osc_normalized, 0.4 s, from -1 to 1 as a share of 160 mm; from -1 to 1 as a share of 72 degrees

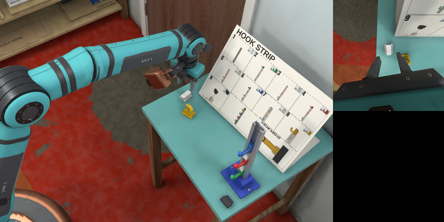R 836 -254 83, 0 0 -100, -5 -100 0, 44. Camera 84 -691 1243, 45 31 -84, 57 -82 0

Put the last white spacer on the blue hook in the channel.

[-0.004, -0.004, -0.236, 0.000, 0.000, 0.000, 0.20]
